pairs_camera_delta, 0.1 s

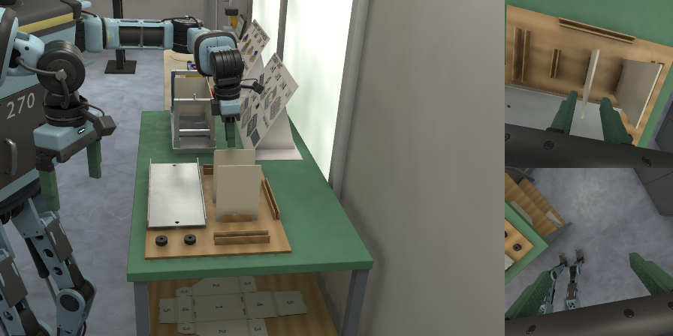R -303 31 891, -5 89 45, -31 42 -86, 110. L -59 -77 1400, 3 89 46, 15 45 -88, 33. Base. Camera 772, 5 -89 -45

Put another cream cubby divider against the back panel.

R: position x=+0 y=+0 z=+0 | L: position x=+2 y=+4 z=+3 | base forward=+0 left=+0 turn_left=+0.0
